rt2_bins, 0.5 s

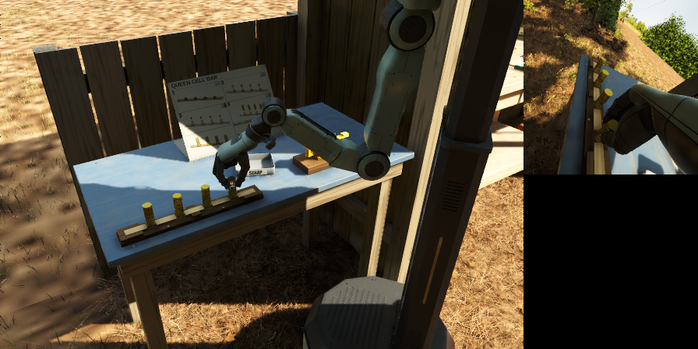R 510 191 921, 3 3 -100, 92 40 4, 15, tips 20 39 148, 31 72 150, 7 74 149, -14 52 68. Base. Camera -4 1171 1641, 33 -78 -53, -93 -38 -2

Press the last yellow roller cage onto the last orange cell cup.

0 128 128 136 128 129 128 213 125 101 138 131 143 132 128 142 133 128 128 128 128 128 128
